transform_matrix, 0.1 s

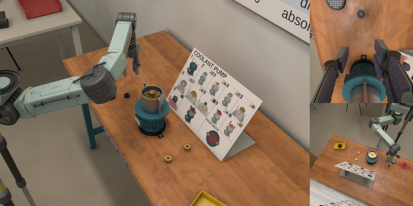R 722 139 944, 0 0 -100, 99 13 0, 43. Base. Camera 393 -960 1809, 28 68 -68, 93 -38 0
matrix: -0.126 0.992 -0.003 0.722 0.992 0.126 -0.001 0.139 -0.001 -0.003 -1.000 0.944; gripper: 0.043
base: 0.000 0.000 0.000

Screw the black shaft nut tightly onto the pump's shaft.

matrix: -0.126 0.992 -0.002 0.716 0.992 0.126 0.000 0.170 0.001 -0.002 -1.000 0.903
